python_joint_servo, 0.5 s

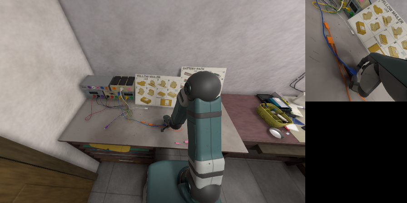R joints -10 32 141 -31 -8, 458 79 2, 3 -8 -100, 96 27 1, 3, tips 17 33 107, 20 60 108, 6 43 66. Torso joints 625. Base. Camera 20 177 756, 68 3 -74, 4 -100 0
arm.servo_j([-0.169, 0.555, 2.463, -0.534, -0.137])
arm.gripper.move(0.003)
arm.move_thumb(0.017, 0.033, 0.107)
arm.move_index(0.020, 0.060, 0.108)
arm.move_middle(0.006, 0.043, 0.066)
torso.move(0.625)
base.move(0.000, 0.000, 0.000)

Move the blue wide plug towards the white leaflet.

arm.servo_j([-0.186, 0.164, 2.494, -0.176, -0.138])
arm.gripper.move(0.000)
arm.move_thumb(0.019, 0.050, 0.097)
arm.move_index(0.021, 0.042, 0.097)
arm.move_middle(0.006, 0.044, 0.063)
